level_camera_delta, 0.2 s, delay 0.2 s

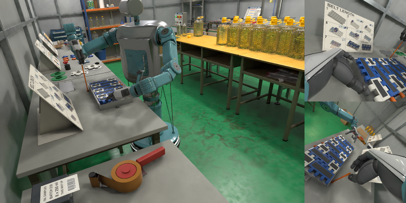R -482 307 1301, 0 100 0, 42 0 -91, 18, tips 15 30 124, 24 63 126, 7 63 125. L -217 440 1007, -36 53 77, 91 0 42, 72, tips 15 12 123, 15 -106 124, 6 -44 74. Base. Camera 1365, -3 43 90, 100 8 0

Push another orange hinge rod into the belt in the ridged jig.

R500524501500500500501t500500500i500500500m500500500 L500500500500500500499t500500500i500500500m500501500 B500500500
